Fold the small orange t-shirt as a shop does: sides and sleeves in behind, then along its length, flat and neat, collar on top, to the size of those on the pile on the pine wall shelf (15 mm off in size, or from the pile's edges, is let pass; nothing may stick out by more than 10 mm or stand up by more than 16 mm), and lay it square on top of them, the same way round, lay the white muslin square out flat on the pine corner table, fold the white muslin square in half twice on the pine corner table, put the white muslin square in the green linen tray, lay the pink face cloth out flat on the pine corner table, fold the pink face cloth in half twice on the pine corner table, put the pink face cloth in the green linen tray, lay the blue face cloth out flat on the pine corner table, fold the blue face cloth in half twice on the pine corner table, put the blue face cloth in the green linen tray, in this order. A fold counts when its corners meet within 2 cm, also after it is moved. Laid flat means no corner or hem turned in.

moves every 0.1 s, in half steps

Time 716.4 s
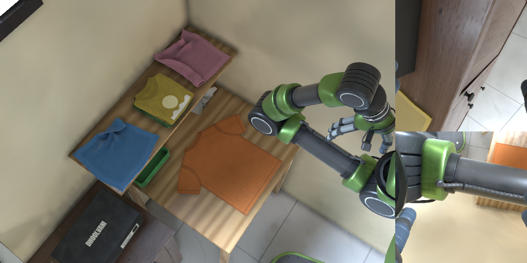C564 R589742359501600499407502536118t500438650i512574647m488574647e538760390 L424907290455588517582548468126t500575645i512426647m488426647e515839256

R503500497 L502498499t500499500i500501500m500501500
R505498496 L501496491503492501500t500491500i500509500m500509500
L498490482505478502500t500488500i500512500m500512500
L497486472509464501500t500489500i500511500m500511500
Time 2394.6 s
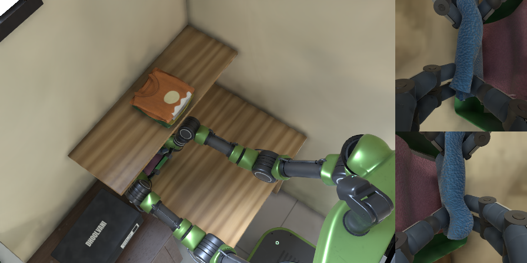C564 R427901428407537501465410525009t500483646i512509648m488509647e550873393 L415902411468537587535590475005t500512646i512489647m488490648e494874313

R504500499497500497500 L503500497496498495500
R506504498493500492500 L503504497495498491500
R506506498492500490500 L505506496492500490500
R507508496492500488500 L505508496492500488500
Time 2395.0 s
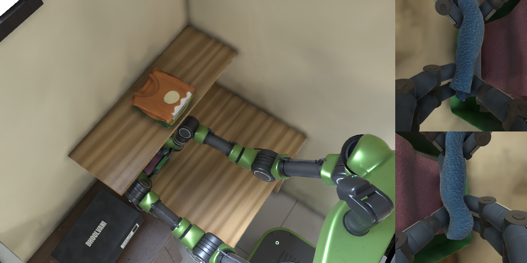C564 R427903428408540500461412528009t500483646i512509647m488509647e549872393 L415902411470540586539588473005t500512646i512489647m488490648e493873313

R505508496492500488500 L504510494492500488500
R507508496492500488500 L504510494492500488500
R506506498 L505506496
L503502497496500495500
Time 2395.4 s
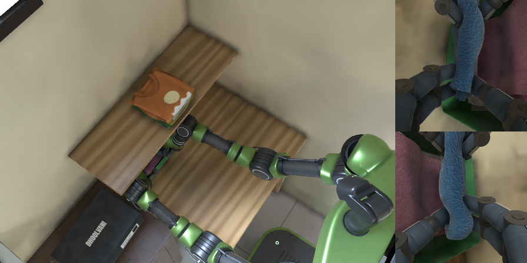C564 R428904428411545498457415531008t500483646i512508647m488509647e547870394 L415904410472545585544585469005t500512646i512489647m488490648e492871315

hold
R504498499499500498500
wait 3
R503496501501500502500i500489495 L502496499501500502500t500485493i500513495m500512494
R501494502503500503500t500510496i500495496m500495497 L500494500t500491495i500507496m500506496
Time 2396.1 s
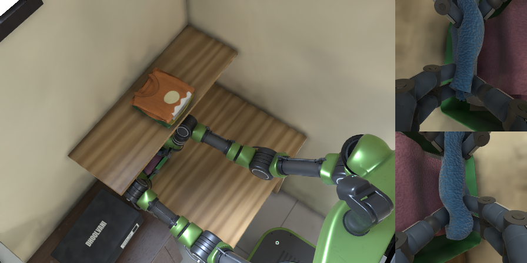C564 R428904428411546498456416532008t500483646i512508647m488509647e547870394 L415904410472546584544584469005t500512646i512489647m488490648e491871315

R501492502504500505500t500500499i500507499m500506499 L500492500503500503500t500504498i500496498m500495498
R501492502t500493500i500515500m500514500 L500492500504500505500t500512499i500488499m500488499
R500492500504498505500t500491500i500514500m500514500 L500492500504500505500t500513500i500487500m500487500
R500492500504498505500t500491500i500513499m500513500 L500492500504500505500t500512501i500488501m500488500
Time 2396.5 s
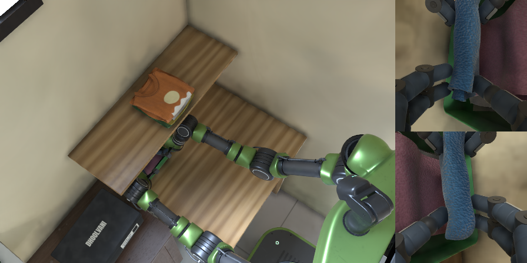C564 R428903428410544499458414530024t500478645i512520647m488519647e547870394 L415903410471544585542586470023t500521645i512480646m488481646e492871314

R500492500504500505500t500496500i500506500m500506500 L500492500504500505500t500506500i500495500m500494500
R500492500504500505500t500499500i500501500m500502500 L500492500504500505500t500501500i500499500m500499500
Rt500501500m500499500 L500492500
hold
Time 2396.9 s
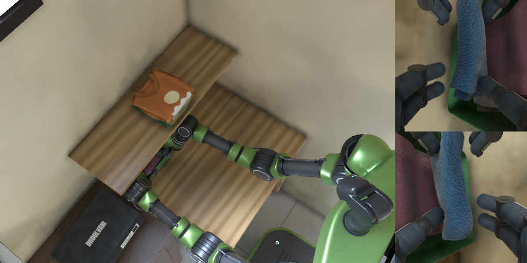C564 R427902428409542499460413528034t500474645i512525647m488525647e548871394 L415903410470542586540587472033t500526645i512475647m488475647e492872314

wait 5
R504496499 L504496499
hold
hold
hold
R505498502 L500498494
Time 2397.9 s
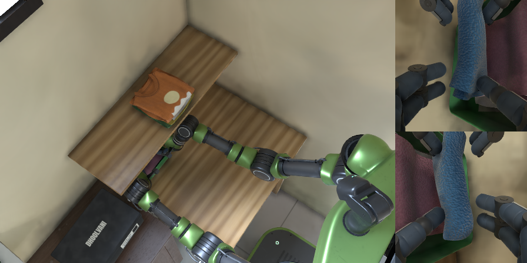C564 R427902428409541500460413528033t500475645i512524647m488524646e548871394 L415902410470541586540587472032t500525645i512476646m488476647e492872314

R509498508 L496498489
R513498514 L490498482
R517498520 L487498479
R521498525 L485498474
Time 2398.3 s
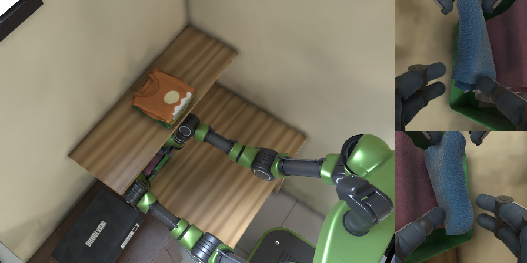C564 R429902430409541500460413528033t500475645i512524647m488524646e549872395 L414902409470542586540587472032t500525645i512476646m488476647e492872313

R522498526 L481498470
R521498525 L484498472
R518498523 L485498475
R515498518 L489498480
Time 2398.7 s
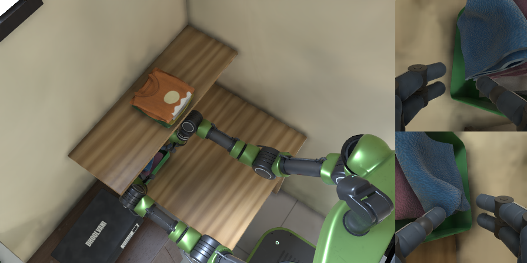C564 R432902434409541499460413528033t500475645i512524647m488524646e550872396 L411902404470541586540587472032t500525645i512476646m488476647e491872311

R511498513 L490498484
hold
R506498504
hold
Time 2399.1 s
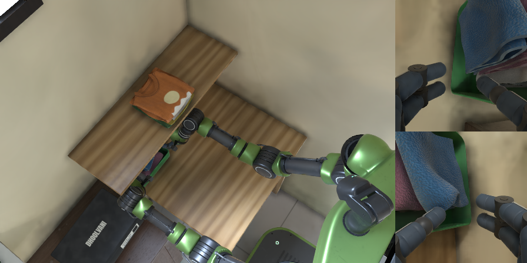C564 R433902436409541499460413528032t500475645i512524647m488524646e551872397 L409902403470541586540587472032t500525645i512476646m488476647e490872311

hold
hold
hold
R507498496
R513498494
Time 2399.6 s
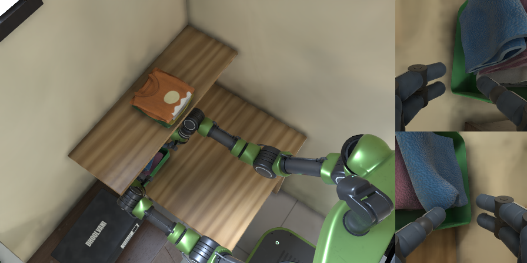C564 R433902436409541499460413528032t500475645i512524647m488524646e551872397 L409902403470542586540587472032t500525645i512476646m488476647e490872311

R518500492
R522500490
R522500490
R522500490
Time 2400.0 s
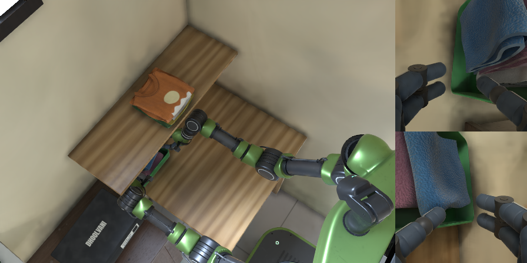C564 R436902435409541500460413528032t500475645i512524647m488524646e554875396 L409902403470541586540587472032t500525645i512476646m488476647e490872311

R521500493
R521500495
R522500497
R522498497
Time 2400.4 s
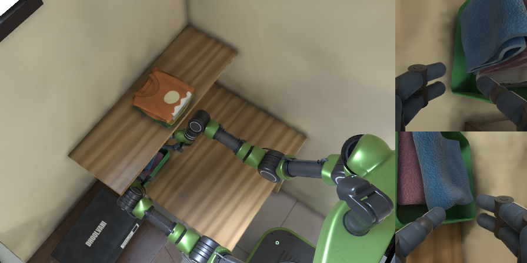C564 R439903434409541500460413528032t500475645i512524647m488524646e556877395 L409902403470541586540587472032t500525645i512476646m488476647e490872311

R524500496
R522498497
R522498497
R521498495
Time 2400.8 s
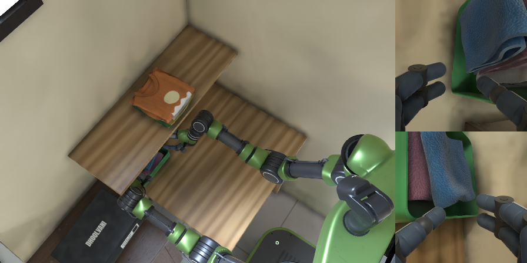C564 R443903434409541500460413528032t500475645i512524647m488524646e559879394 L409902403470541586540587472032t500525645i512476646m488476647e490872311

R523498494497500499500
R521496493
R515496495
R509498497499500498500
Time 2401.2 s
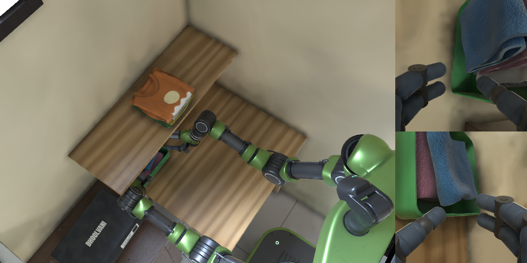C564 R445903433409542499460413529032t500475645i512524647m488524646e561881393 L409902403470541586540587472032t500525645i512476646m488476647e490872311

hold
hold
hold
R501490496497506503500 L508496491503500503500
R500480494494510508500 L514492485504500505500
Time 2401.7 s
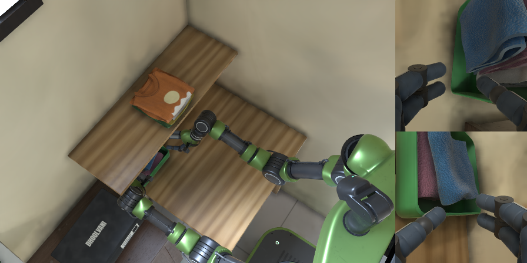C564 R446902433409542500459413529032t500475645i512524647m488524646e561881393 L409902403470541586540587472032t500525645i512476646m488476647e490873310

R499472490493516511500 L520490478504500507500
R498468488491518511500 L525486475504500507500
R496466489491518511500 L529484473504498507500
R496468489491518511500 L532484470504498507500
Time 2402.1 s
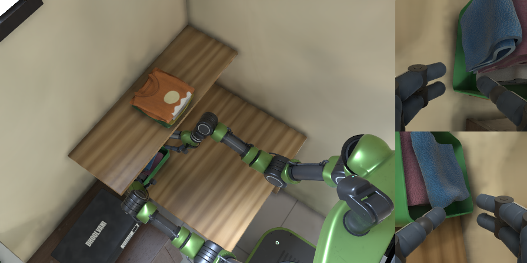C564 R445898432407537506467413536032t500475645i512524647m488524646e563883391 L413900399468538587537589474032t500525645i512476646m488476647e494877307

R497468491491518511500 L535482467502496506500
R494468489491520511500 L539480466502496506500
R488476489486522509500 L540478463
R478488486480524509500 L542478462501498504500
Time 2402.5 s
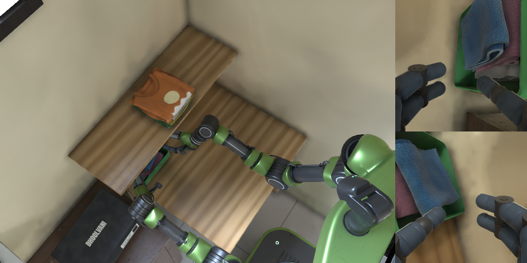C564 R444893431407533514476413544032t500475645i512524647m488524646e564884389 L418897394466536587534591476032t500525645i512476646m488476647e501883303

R471496484475526506500 L541478459499498503500
R470502485473528507500 L542480456498498501500
R468502486472528505500 L541480454497496499500
R467502484472528505500 L543480454497496497500
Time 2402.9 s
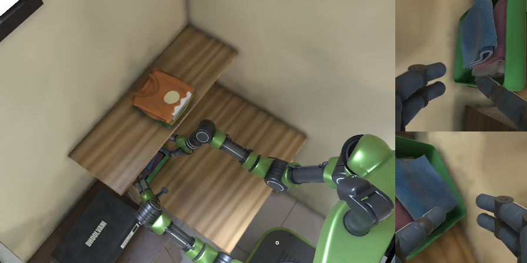C564 R439893429408532523487420558032t500475645i512524647m488524646e562884387 L424894387464537586534591476032t500525645i512476646m488476647e506887299

R467500484472528505500 L545480451496496495500
R467502484471528508500 L545480451494498496500
R467500484471528508500 L545480451494498496500
R470502485473526507500 L541480454494498496500
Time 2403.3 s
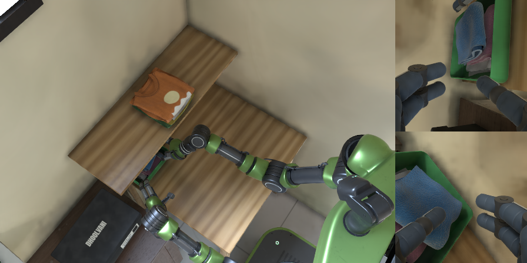C564 R433894426411533532499430571032t500475645i512524647m488524646e559883386 L431892380463540584537589474032t500525645i512476646m488476647e511890295

R477500489480518505500 L531486466
hold
hold
R500498500498502501500
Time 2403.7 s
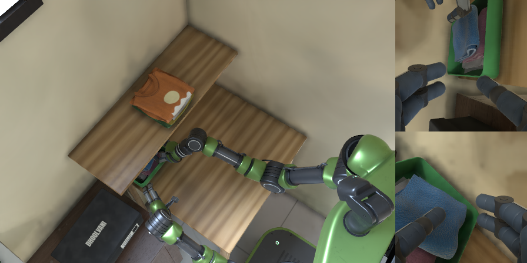C564 R430894425413535536506436577032t500475645i512524647m488524646e558882385 L434890376463542583538588473032t500525645i512476646m488476647e513892293

hold
hold
R492498494492508503500t500496500i500504500m500504500
R482498491484516503500t500487500i500513500m500513500
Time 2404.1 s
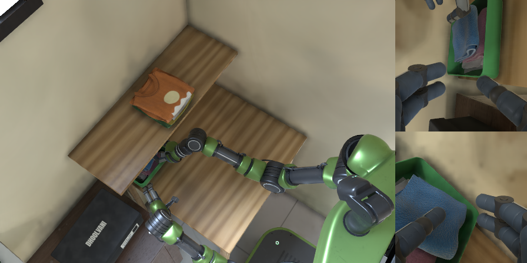C564 R430894425414535537508437577033t500474645i512524647m488525646e557882385 L435890376463542583538588473032t500525645i512476646m488476647e513892293

R472500486476524504500t500479500i500521500m500521500
R468500486472526505500t500474500i500526500m500526500
R467502484472528505500t500473500i500528500m500528500
R468502486473528507500t500480500i500521500m500521500
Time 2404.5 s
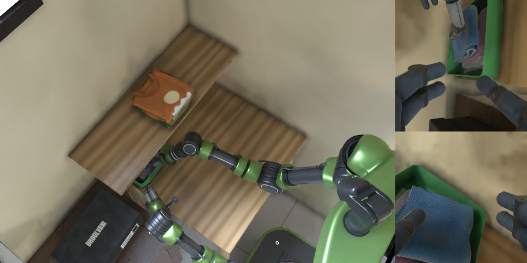C564 R425895424418538543520448583085t500448646i512550647m488550647e554880384 L434890376463542583538588473032t500525645i512476646m488476647e513892293

R467500484473528507500i500513499
R468500486470528506500
R466500486470528506500
R466500486470528506500
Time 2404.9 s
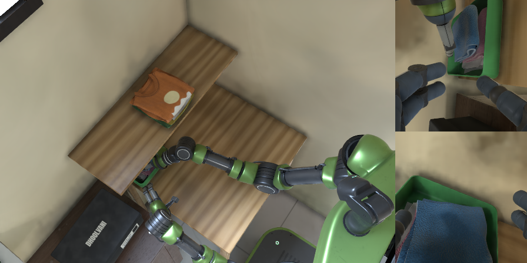C564 R420895421424543549534462586109t500437646i512563647m488562647e550877382 L434890376463542583538588473032t500525645i512476646m488476647e513892293

R468500486473528507500
R468498486475526506500
R479500488480520505500
hold
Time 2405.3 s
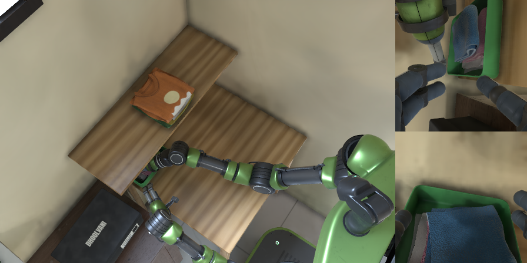C564 R415895420430548553547476585109t500437646i512563647m488562647e545873381 L434890376463542583538588473032t500525645i512476646m488476647e513892293

hold
hold
hold
hold
R497506503499500496500
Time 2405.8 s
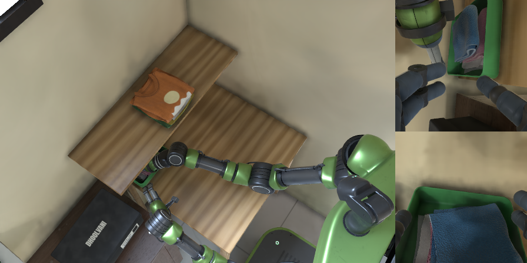C564 R414896419431549553549478584109t500437646i512563647m488562647e545873381 L434890376463542583538588473032t500525645i512476646m488476647e513892293

R494516508499502492500
R493524511498502488500
R493530511497504486500 L502498499
R493530511495504485500
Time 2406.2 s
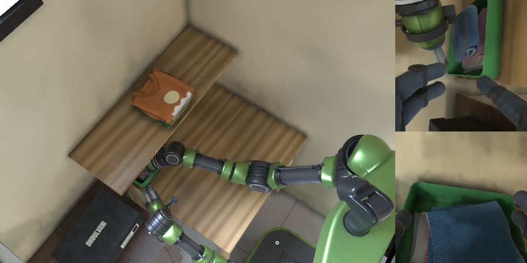C564 R413899421434553554549476584109t500437646i512563647m488562647e542870382 L434890376463542583538588473032t500525645i512476646m488476647e513892293

R492528509495504487500
R496526508497502491500
R498522505
R501520504
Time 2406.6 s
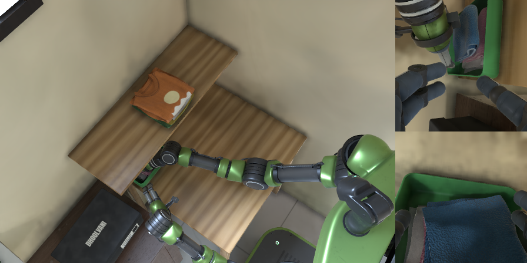C564 R412904422438557554549475583109t500437646i512563647m488562647e538866383 L434890376463542583538588473032t500525645i512476646m488476647e513892293

R501518504499500498500
R501518504
R501518504
hold
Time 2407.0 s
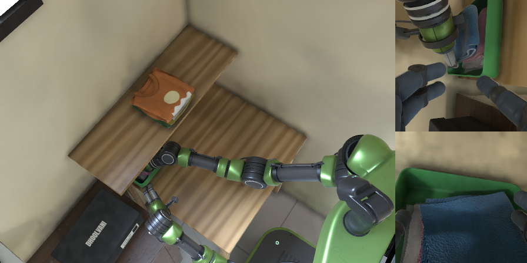C564 R411907423439558554549474584109t500437646i512563647m488562647e537864383 L434890376463542583538588473032t500525645i512476646m488476647e513892293

hold
hold
hold
R505498502
R506498506
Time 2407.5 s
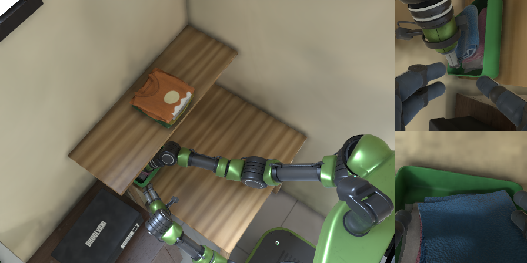C564 R411908423439558554549474584109t500437646i512563647m488562647e537864384 L434890376463542583538588473032t500525645i512476646m488476647e513892293

R508498510
R508498512
R506498513
R505498513
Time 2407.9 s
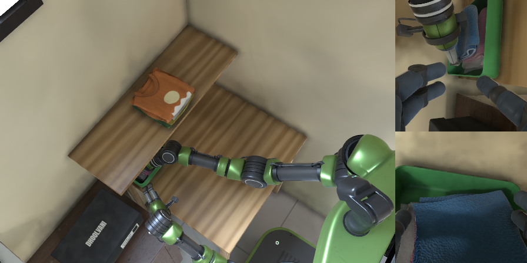C564 R412908425439558554549474584109t500437646i512563647m488562647e538864384 L434890376463542583538588473032t500525645i512476646m488476647e513892293

R502498512
R500498513
R499498511
R497498510
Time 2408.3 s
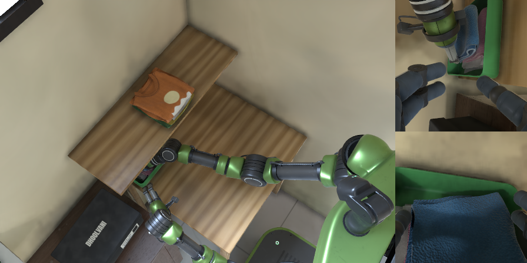C564 R412908427439558554549474584109t500437646i512563647m488562647e537863386 L434890376463542583538588473032t500525645i512476646m488476647e513892293

R497496510
R498496507
R498498507
R498498507
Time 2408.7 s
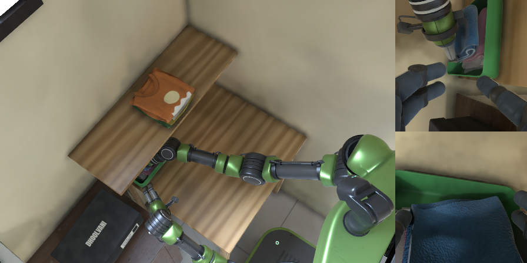C564 R411908428439558554549474584109t500437646i512563647m488562647e536861386 L434890376463542583538588473032t500525645i512476646m488476647e513892293

hold
R501496504
hold
hold
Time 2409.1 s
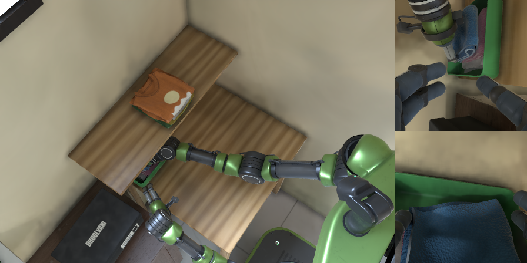C564 R410908429439558554549474584109t500437646i512563647m488562647e535860387 L434890376463542583538588473032t500525645i512476646m488476647e513892293

hold
R499498496
R496498493
R494500489
R494500489
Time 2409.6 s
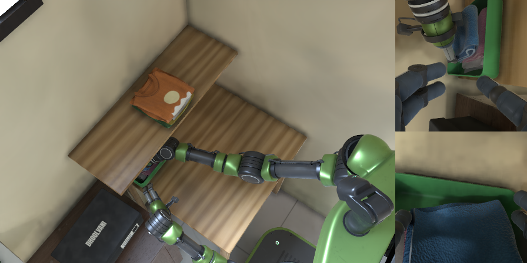C564 R409908428439558554549474584109t500437646i512563647m488562647e534859387 L434890376463542583538588473032t500525645i512476646m488476647e513892293

R492498490
R492496490
R494494487
R497492486
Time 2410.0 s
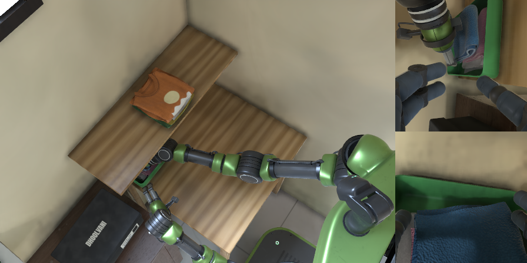C564 R408908427439558554549474584109t500437646i512563647m488562647e533857386 L434890376463542583538588473032t500525645i512476646m488476647e513892293

R499490485
R502486487
R509480484
R519474481
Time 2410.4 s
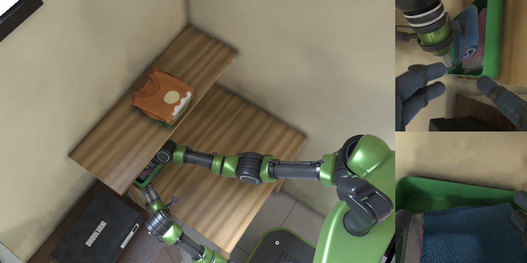C564 R407907424439558553549474584109t500437646i512563647m488562647e533858385 L434890376463542583538588473032t500525645i512476646m488476647e513892293

R526468478
R528466478
R522472484
hold
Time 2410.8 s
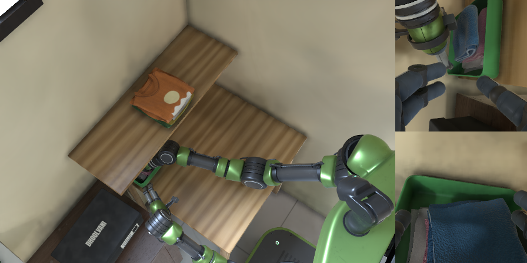C564 R411902421439558553548474584109t500437646i512563647m488562647e537864383 L434890375463542583538588473032t500525645i512476646m488476647e513892293

R507492496
hold
hold
hold
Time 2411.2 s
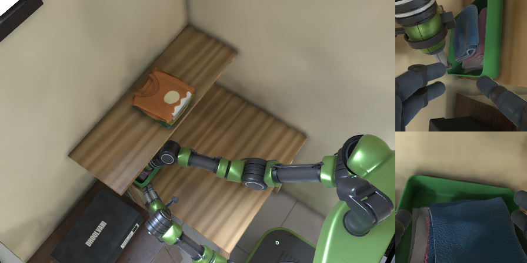C564 R411902421439558554549474584109t500437646i512563647m488562647e538865383 L434890376463542583538588473032t500525645i512476646m488476647e513892293

R511490494504500505500 L510496492503500503500t500509500i500491500m500491500
R518482490505498509500 L518494485504498505500t500517500i500483500m500483500
R523476486506496511500 L523494480504498507500t500524500i500475500m500475500
R526472485506496513500 L526492478504498507500t500522500i500477500m500477500
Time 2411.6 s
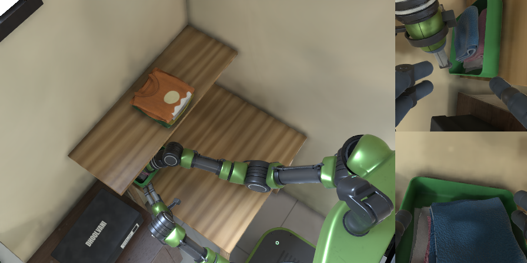C564 R413899419436555554549474584109t500437646i512563647m488562647e541869381 L437890373462539584536590475068t500543646i512458647m488458647e515893291

R530470483508496512500 L526492478504498507500
R537472483508496510500 L526494478504498507500
R547474482506494506500 L524492477505498509500
R555476481506492504500 L526494476503498509500i500499500
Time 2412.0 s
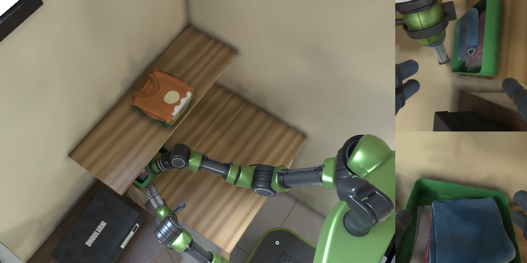C564 R419895417432549554548474584109t500437646i512563647m488562647e547875379 L440888370459536584533592477089t500554645i512447647m488447647e520895288

R565476480505490502500 L526492476503498509500
R571476480504490501500 L526492478505498509500
R576476481504490499500 L526492478504496507500
R578476480504490499500 L526494478504496507500
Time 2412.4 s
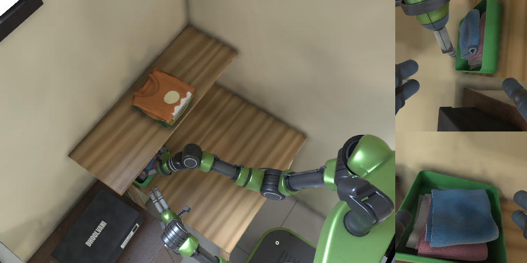C564 R430891413429548552543472586109t500437646i512563647m488562647e556882378 L444887367457532584529593480089t500554645i512447647m488447647e526897284

R578476480506488498500 L526494478504498507500
R578476482506488498500 L526494478505498509500
R578478486506486498500 L526494476505498509500
R579480490506486498500 L524492477505498509500
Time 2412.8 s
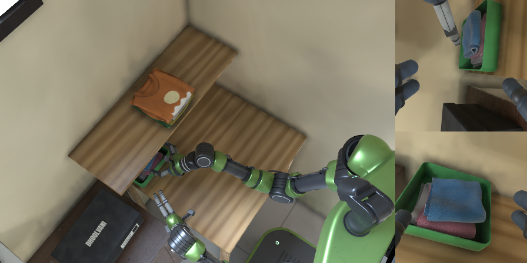C564 R441888411426547548537469588109t500437646i512563647m488562647e565888376 L448887363454528584525595482089t500554645i512447647m488447647e531898281

R580484494506484498500 L524492477505498509500
R583484495508484497500 L525492479505498509500
R583484497508484497500 L526494478504498507500
R582484498508484497500 L525494479504498507500
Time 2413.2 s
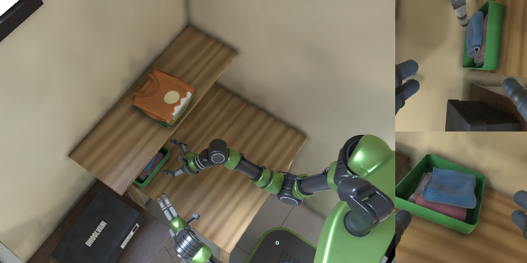C564 R454886410422546543528465589109t500437646i512563647m488562647e574892375 L451886360452524585522596485089t500554645i512447647m488447647e537899277

R582484498508484497500 L520496483502498506500
R582484498508484497500 L511496490
R582486498508482497500
R582486498508482497500
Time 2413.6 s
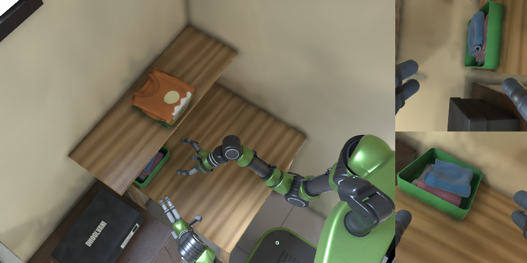C564 R467883409419546537520461590109t500437646i512563647m488562647e582895374 L453885358451522584520597486089t500554645i512447647m488447647e540899275

R582486498506482498500
R578486499506484498500
R556488498
R533492497
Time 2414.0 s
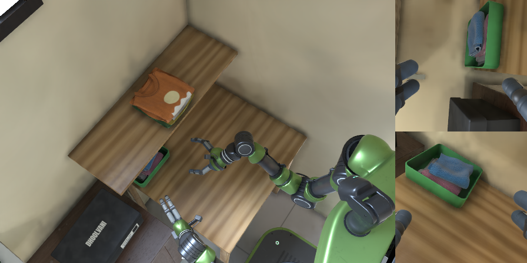C564 R477881409417545532512458590109t500437646i512563647m488562647e589897373 L453885358451522584520597486089t500554645i512447647m488447647e540899275

R515496499502498499500
hold
hold
hold
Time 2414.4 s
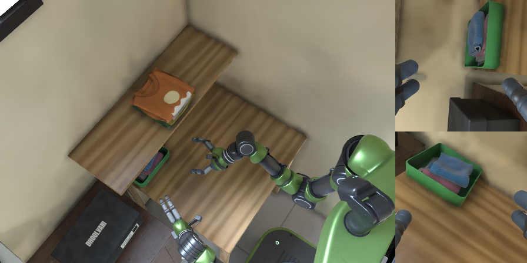C564 R478881409417545532512458590109t500437646i512563647m488562647e589897373 L453885358451522584520597486089t500554645i512447647m488447647e540899275

hold
hold
hold
hold
